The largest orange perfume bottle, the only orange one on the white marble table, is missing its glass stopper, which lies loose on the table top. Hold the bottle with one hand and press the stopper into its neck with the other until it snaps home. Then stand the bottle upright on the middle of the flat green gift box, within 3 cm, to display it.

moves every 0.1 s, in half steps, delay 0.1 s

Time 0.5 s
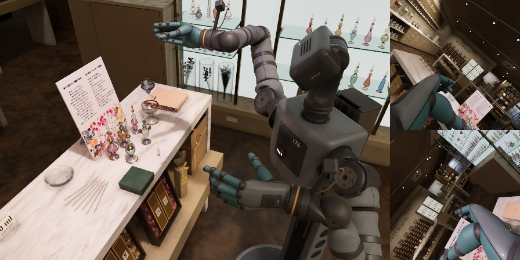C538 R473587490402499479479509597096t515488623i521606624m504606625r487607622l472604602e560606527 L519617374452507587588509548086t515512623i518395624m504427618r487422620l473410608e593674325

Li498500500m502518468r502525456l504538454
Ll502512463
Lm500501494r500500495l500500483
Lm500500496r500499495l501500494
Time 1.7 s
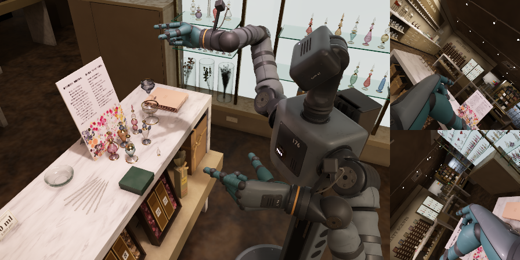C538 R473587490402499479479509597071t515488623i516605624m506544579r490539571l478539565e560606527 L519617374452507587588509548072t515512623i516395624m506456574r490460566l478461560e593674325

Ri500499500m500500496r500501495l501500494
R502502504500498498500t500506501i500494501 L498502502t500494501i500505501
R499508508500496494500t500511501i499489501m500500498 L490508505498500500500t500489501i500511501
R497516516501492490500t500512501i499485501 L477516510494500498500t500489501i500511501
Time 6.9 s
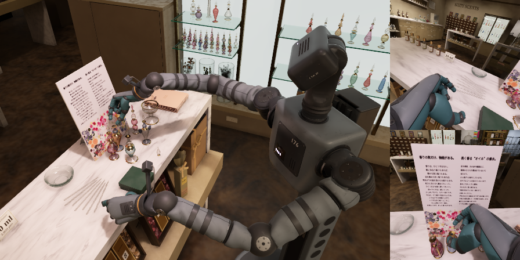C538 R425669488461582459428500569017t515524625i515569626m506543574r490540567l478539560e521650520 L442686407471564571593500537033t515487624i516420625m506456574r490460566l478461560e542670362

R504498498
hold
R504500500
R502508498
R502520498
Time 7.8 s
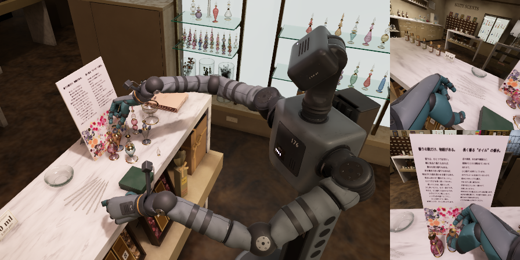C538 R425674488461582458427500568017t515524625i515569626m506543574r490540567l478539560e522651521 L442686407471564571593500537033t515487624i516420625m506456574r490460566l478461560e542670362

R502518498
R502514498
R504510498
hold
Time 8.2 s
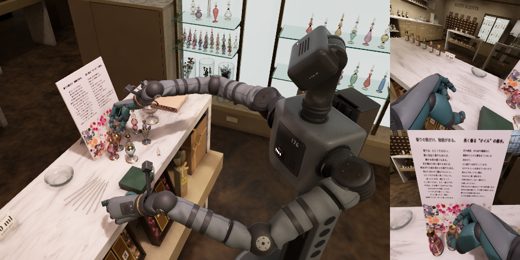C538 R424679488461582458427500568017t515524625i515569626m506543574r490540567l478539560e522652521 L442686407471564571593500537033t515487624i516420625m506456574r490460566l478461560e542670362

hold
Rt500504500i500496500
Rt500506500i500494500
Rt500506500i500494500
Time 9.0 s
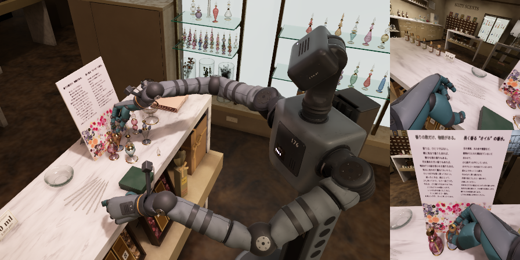C538 R425679488461582458427500568002t515534625i516559626m506543574r490540567l478539560e522651521 L442686407471564571593500537033t515487624i516420625m506456574r490460566l478461560e542670362

Rt500505500
Rt500505498i500494498m500500499r500500499l500500499
Rt501511496i502488495m500500497r500500497l501500498
Rt502517493i503482492l501500497
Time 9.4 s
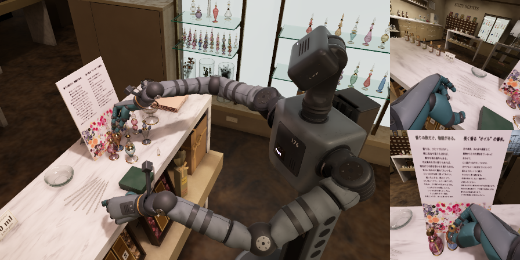C538 R425679488461582458427500568001t515535625i516557626m506543574r490540566l478539560e522651521 L442686407471564571593500537033t515487624i516420625m506456574r490460566l478461560e542670362

Rt502515495i503485494m500500497r500500497
Rt501510497i502491497m500500497r500500497l501500497
Rt501508498i501493498m500500497r500500497
Rm500500497r500500497l501501498
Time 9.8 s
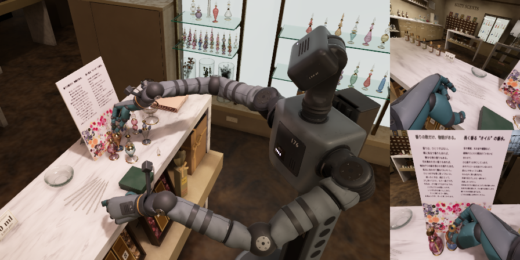C538 R425679488461582458427500568000t515535624i517557626m506544570r490540562l479539556e522652521 L442686407471564571593500537033t515487624i516420625m506456574r490460566l478461560e542670362

Rm500500497r500500497l500500498
Ri501492497m500500497l500500498
R504496500
R504484500m500500497r500501498l500501499
R504468498
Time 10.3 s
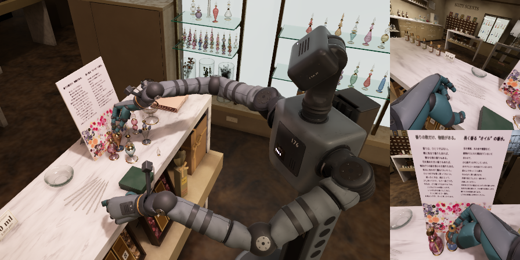C538 R425679488461582458427500568000t515535624i516557626m506544566r490540559l479539553e522651521 L442686407471564571593500537033t515487624i516420625m506456574r490460566l478461560e542670362

R504456498
R506448496m500501499r500501499l500501499
R508440499
R510434499
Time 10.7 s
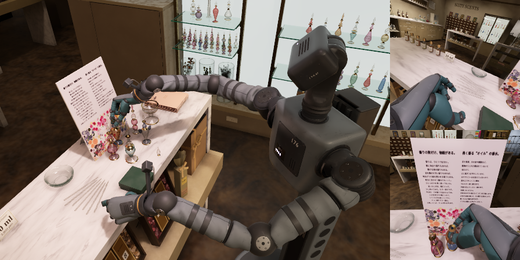C538 R425670488461582458427500568000t515535624i516557626m506544564r490541558l479540552e521650520 L442686407471564571593500537033t515487624i516420625m506456574r490460566l478461560e542670362

R514420497500498500500r499502499
R519408491500496500500
R525402482500494502500
R530404468500494502500
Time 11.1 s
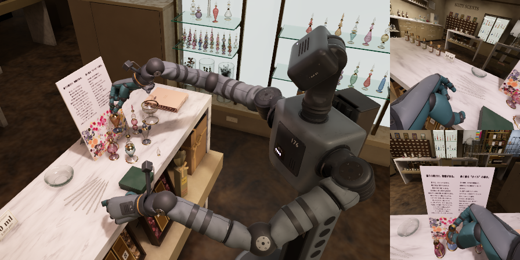C538 R427654487462582457426500567001t515535624i516557626m506545564r490543557l478541552e518647518 L442686407471564571593500537033t515487624i516420625m506456574r490460566l478461560e542670362

R524426446500492500500i501491497
R513454425500492500500t501510496i502489496
R504486412500492500500t501512496i502488496m500500499l500501499
R499510408500492500500t501508498i501492498
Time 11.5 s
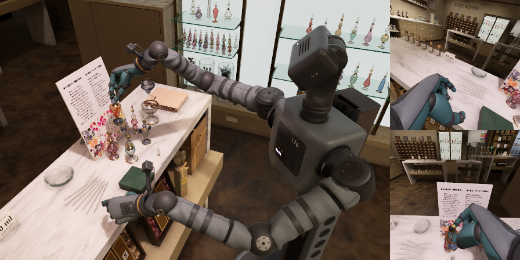C538 R432637474464582455422500562001t515535624i516557626m506545564r490543557l478541552e510643509 L442686407471564571593500537033t515487624i516420625m506456574r490460566l478461560e542670362

R499532408500492500500t501507498
R505546406500492500500i501492497
R511556407500492500500m500500501l501500501
R512562411500492502500
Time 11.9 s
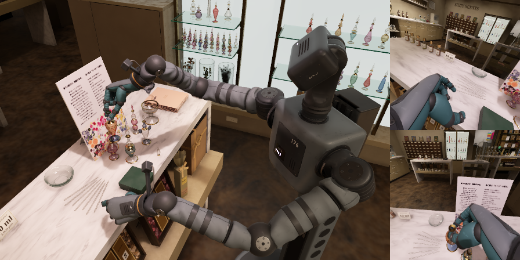C538 R431644456467582454419500558001t515535624i516557626m506545563r490543556l478542551e506645503 L442686407471564571593500537033t515487624i516420625m506456574r490460566l478461560e542670362

R514568415498490502500
R516568417498490500500
R518568419500490500500
R517564425500492500500
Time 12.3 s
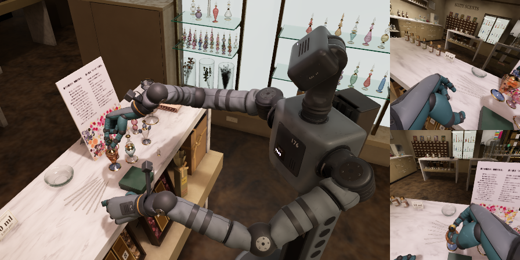C538 R434659437470582451415500553001t515535624i516557625m506545564r490543557l478542552e504652497 L442686407471564571593500537033t515487624i516420625m506456574r490460566l478461560e542670362

R515558437500494500500
R509550453500494500500
R506540468
R505530480500498500500
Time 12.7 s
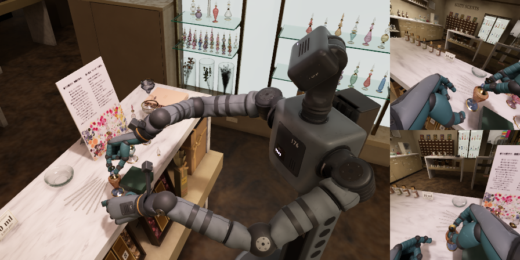C538 R437673422473582449412500548001t515535624i516557625m506545564r490543557l478542552e503659490 L442686407471564571593500537033t515487624i516420625m506456574r490460566l478461560e542670362

R505520490
R506516494
R504514496
R504512496
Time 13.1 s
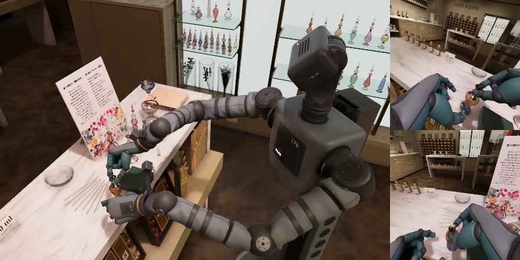C538 R437678420473582449412500547001t515535624i516557625m506545564r490543557l478542552e503660489 L442686407471564571593500537033t515487624i516420625m506456574r490460566l478461560e542670362

hold
hold
hold
Rt501504499i501496499
Rt499500500i500499500
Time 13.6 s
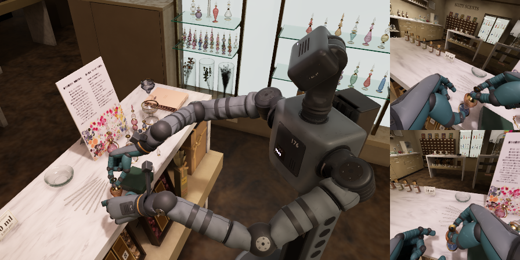C538 R437679420473582449412500547001t515535624i516557625m506545564r490543557l478542552e503661489 L442686407471564571593500537033t515487624i516420625m506456574r490460566l478461560e542670362

Rt500499500i500501500
Rt500498500i500501500
Rt501498500i500502500
Rt500497500i499503500
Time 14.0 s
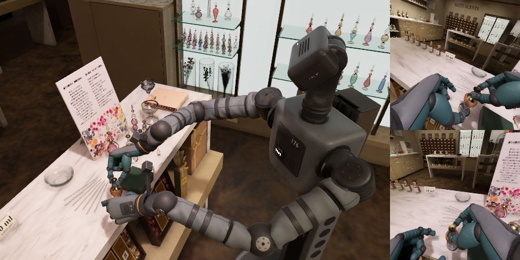C538 R437679420473582449412500547003t514533624i516558626m506545564r490543557l478542552e503661489 L442686407471564571593500537033t515487624i516420625m506456574r490460566l478461560e542670362

Rt500493500i499509500m500500502r500498503l500498502
Rt500495500m500497505r500499504l500499503
Rt500496500m500498505r500498506l501498505
Rm500500503r500500504l500499503
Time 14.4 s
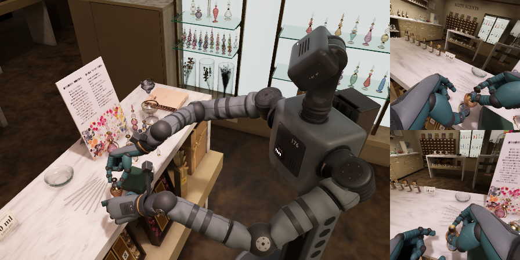C538 R437679420473582449412500547012t515527625i515566626m506543567r490542560l478541554e503661489 L442686407471564571593500537033t515487624i516420625m506456574r490460566l478461560e542670362

Rm500500502r500500503l500500503
Rm500500502r500500502l500500502
R502492498m500500502r500500502
R504480500m500500502l501500501
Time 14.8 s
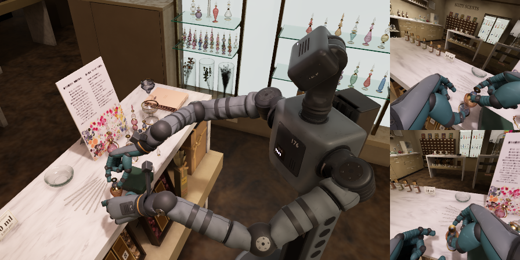C538 R437679420473582449412500547014t515526624i515568626m506543570r490541564l478540558e503661489 L442686407471564571593500537033t515487624i516420625m506456574r490460566l478461560e542670362

R512466507m500500502r500499501l501500501
R523456518m500500502
R535468539m500500502r500499501
R545494565l500499501e530504562
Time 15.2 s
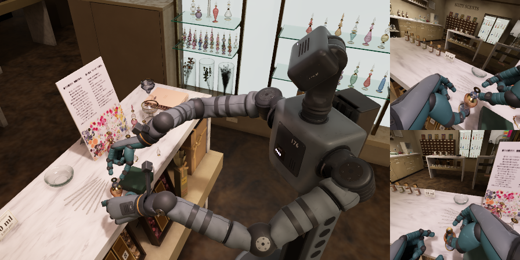C538 R440672423473582449412500547014t515526624i515568626m507543572r490541565l479540559e503659491 L442686407471564571593500537033t515487624i516420625m506456574r490460566l478461560e542670362

R550516582m500501502
R548524588
R546526588 L502500504
R544526587 L499502514
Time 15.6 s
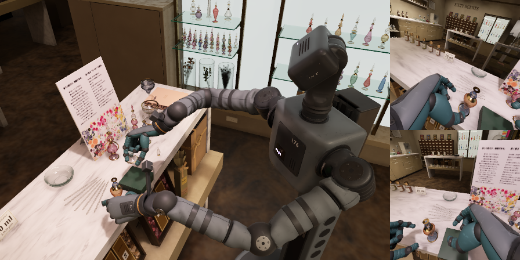C538 R450675441473582449412500547014t515526624i515568626m507544574r490540566l478539560e512658509 L442686408472564571593500537033t515487624i516420625m506456574r490460566l478461560e542670362

R544526587 L496504524
R546526588 L494504528e486488523
R548526586 L492504529e484482521
R548524586 L492504524e487482519
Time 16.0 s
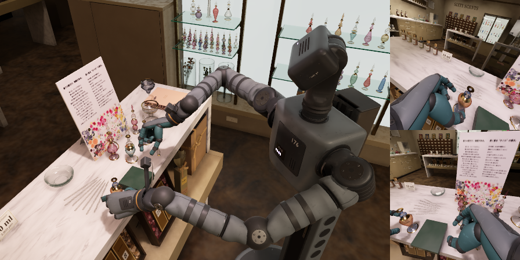C538 R459681461473582449412500547014t515526624i515568626m507544574r490540566l478539560e530645527 L440687413472565571593500537033t515487624i516420625m506456574r490460566l478461560e540669366

R542524581 L494504522e489484519
R535522571 L497504518e491486517
R526518556 L499504514e493490516
R517512539
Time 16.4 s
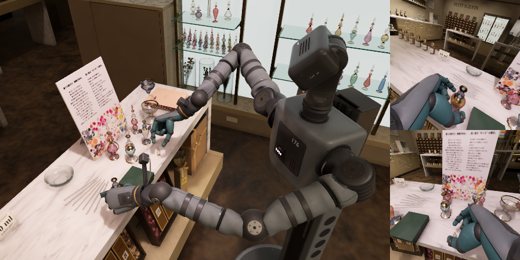C538 R467687479473582449412500547014t515526624i515568626m507544574r490540566l478539560e549622532 L438688418471564571593500537033t515487624i516420625m506456574r490460566l478461560e538666369

R508506523
R505502508
hold
hold
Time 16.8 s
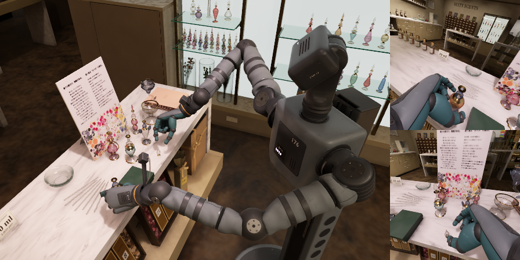C538 R468688482473582449412500547014t515526624i515568626m507544574r490540566l478539560e551620532 L438688418471564571593500537033t515487624i516420625m506456574r490460566l478461560e538665369

Lt500494500i500505500
hold
hold
Lt500496500i500504500
Lt500496500i500504500
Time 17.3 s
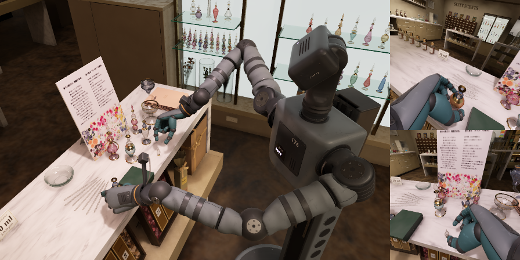C538 R468688482473582449412500547014t515526624i515568626m507544574r490540566l478539560e551620532 L438688418471564571593500537025t515481624i516425625m506456574r490460566l478461560e538666369

Lt500496500i500504500
Lt500496500i500504500
Lt500498500i500502500
Lt500492498i500508498m500500498r500500498l500500498
Lt501485496i501514496m500500497r500500497l501500497
Lt501483496i502516496m500500497
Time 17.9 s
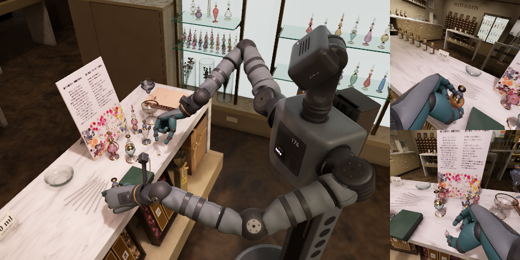C538 R468688482473582449412500547014t515526624i515568626m507544574r490540566l478539560e551620532 L438688418471565571593500537019t515477624i515429625m506456573r490460565l478461559e538666369

Lt501483496i502516496m500500497r500500497l501499497
Lm500500497r500500497
Lm500500497l500500498
Lt502484496m500500497r500500497l500500498
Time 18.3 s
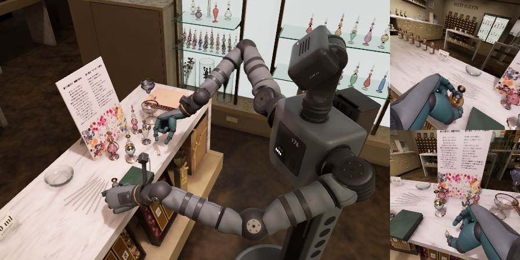C538 R468688482473582449412500547014t515526624i515568626m507544574r490540566l478539560e551620532 L438688418471565571593500537018t515476624i516430625m506456569r490460562l479460555e538666369

R500504498
R498514494 Lm500500497r500499497l500499498
R497524490
R495530488 Lm500500497r500499498l500499498
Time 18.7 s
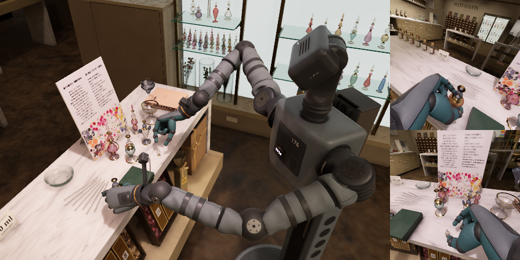C538 R468690481473582449412500547014t515526624i515568626m507544574r490540566l478539560e550622533 L438688418471564571593500537018t515476624i515430625m506456566r490459559l478460553e538666369

R495528490
R499522492500500500500
R501518492 Lm500499499r500499499l500499499
R501518492
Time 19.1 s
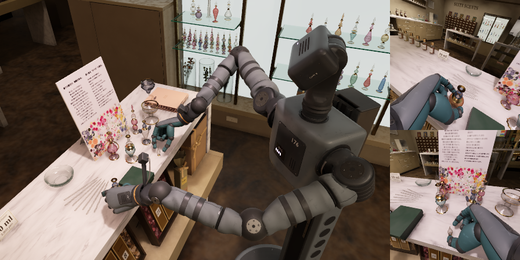C538 R466696479473582449412500547014t515526624i515568626m507544574r490540566l478539560e546627533 L438688418471564571593500537018t515476624i515430625m506456563r490459557l478459551e538666369

R499516492
R499514492 Lr499499499
R500510496
hold
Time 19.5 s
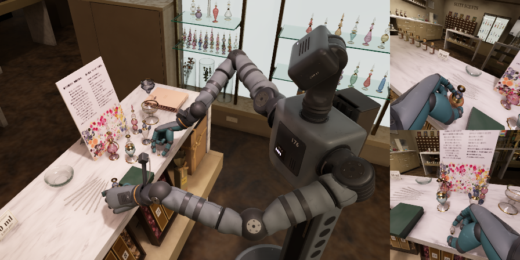C538 R465700477473582449412500547014t515526624i515568626m507544574r490540566l478539560e543630533 L438688418471565571593500537018t515476624i515430625m506455563r490458556l478458551e538666369

R504500498
hold
Rt500506500i500493500
hold
Ri500493500
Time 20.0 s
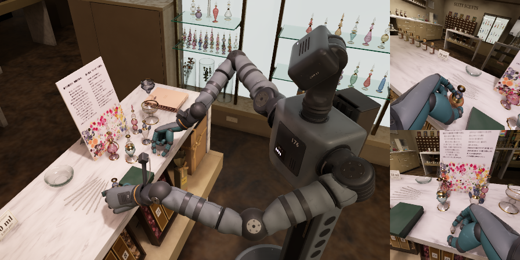C538 R465700477473582449412500547010t515529625i515565626m507544574r490540566l478539560e543631533 L438688418471564571593500537018t515476624i515430625m506455563r490457556l478458551e538666369

Rt500505500i501493500
Rt500505500i501493500
Rt500505500i501492500
Rt500502500i500496499
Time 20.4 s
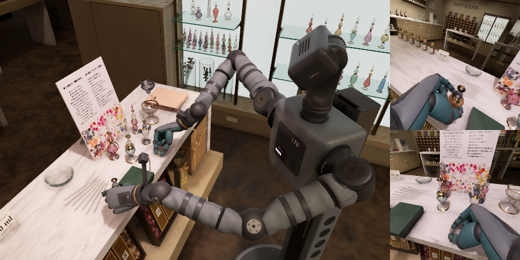C538 R465700477473582449412500547001t515534625i516557627m507544574r490540566l478539560e543631533 L438688418471564571593500537018t515476624i515430625m506455563r490457556l478458551e538666369

Rt501508497i502490496m500500499r500500499l501501499
Rt502515495i503485494m500500497r500500497l501500497
Rt502519493i503482493
Rm500500497r500500497l501500497
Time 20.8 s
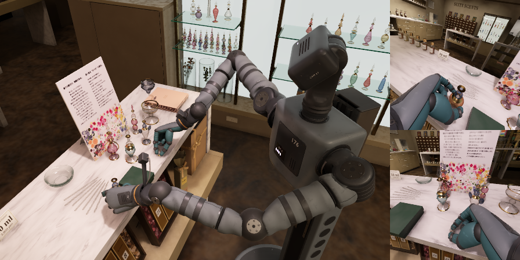C538 R465700477473582449412500547000t515535624i516555626m507544572r490540563l479539557e543631533 L438688418471564571593500537018t515476624i515430625m506455563r490457556l478458551e538666369

Ri503482493m500500497r500500497l501501497
Rm500500497
Rm500500497r500500497l500500498
Rm500500497r500501497l500500498
R502492496
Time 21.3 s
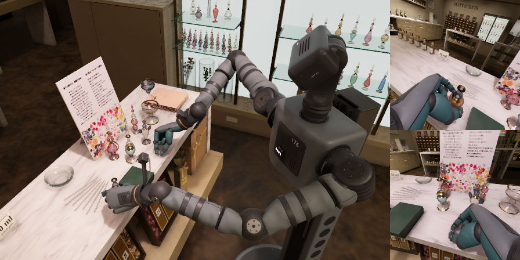C538 R465700477473582449412500547000t515535624i516555626m507544569r490540560l479540554e543631533 L438688418471564571593500537018t515476624i515430625m506455563r490457556l478458551e538666369

R501482492m500500497r500501498l500501498
R497472480
R493466461m500500497r500501498
R486460441
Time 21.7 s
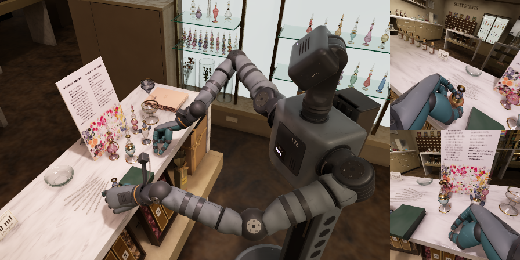C538 R464696474473582449412500547000t515535624i516555626m507544565r490541558l479541552e541632532 L438688418471564571593500537018t515476624i515430625m506455563r490457556l478458551e538666369

R477454426m500501498r500501499l500501499
R471450424
R467448427
R465448429r499501499
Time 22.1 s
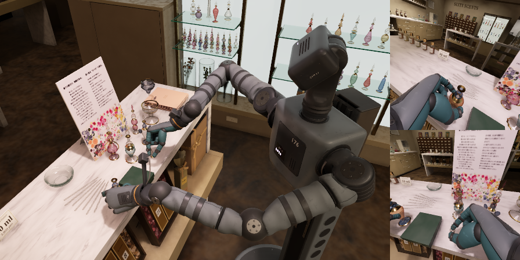C538 R460687461473582449412500547000t515535624i516555626m507545563r490542556l478541551e533642529 L438688418471565571593500537018t515476624i515430625m506455563r490457556l478458551e538666369

R461446429e423552434
R461444427e421538422
R463446425e426522416
R467452429
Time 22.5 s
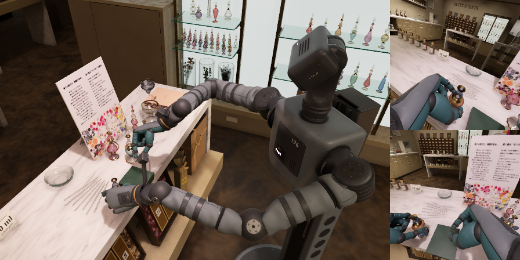C538 R451676445474582449412501547000t515535624i516555626m507545563r490543556l478542551e517654515 L437688418471565571593500537018t515476624i515430625m506455563r490457556l478458551e538666369

R472458438
R479466452
R486476469
R493484481500500502500
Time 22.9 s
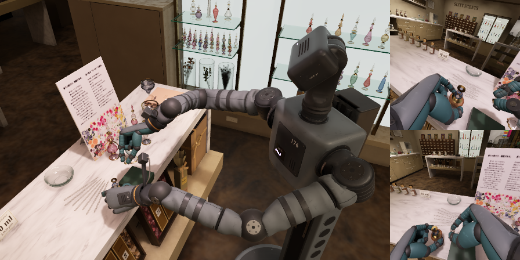C538 R444666431474582449412501547000t515535624i516555626m507545563r490543556l478542551e505654499 L437688418471564571593500537018t515476624i515430625m506455563r490457556l478458551e538666369

hold
hold
hold
L504498498
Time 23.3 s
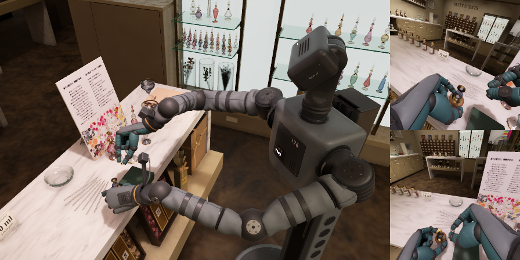C538 R443665429473582449412500547000t515535624i516555626m507545563r490543556l478542551e505654498 L438688418471565571593500537018t515476624i515430625m506455563r490457556l478458551e538666369

hold
R502500500
hold
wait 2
R499502490
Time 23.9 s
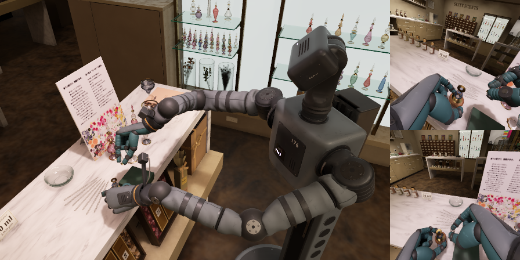C538 R443665430473582449412500547000t515535624i516555626m507545563r490543556l478542551e505654498 L437688418471564571593500537018t515476624i515430625m506455563r490457556l478458551e538666369

R493502479
R486504467
R481506461
R482510465500500500500t503518494
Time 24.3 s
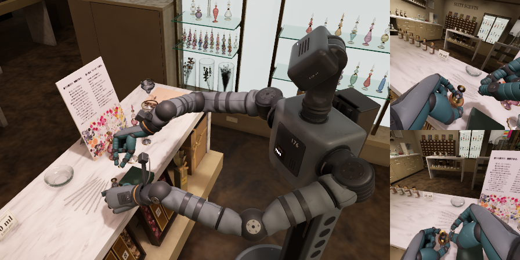C538 R440666424473582449412500547000t515535624i516555626m507545563r490543556l478542551e502654492 L437688418471564571593500537018t515476624i515430625m506455563r490457556l478458551e538666369

R490516473
R495518484
R499516492
R502508496
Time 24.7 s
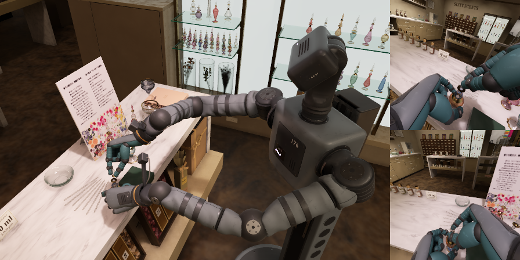C538 R437670420474582449412501547000t515535624i516555626m507545563r490543556l478542551e501655488 L437688418471564571593500537018t515476624i515430625m506455563r490457556l478458551e538666369

hold
hold
hold
R502500498
R502502498
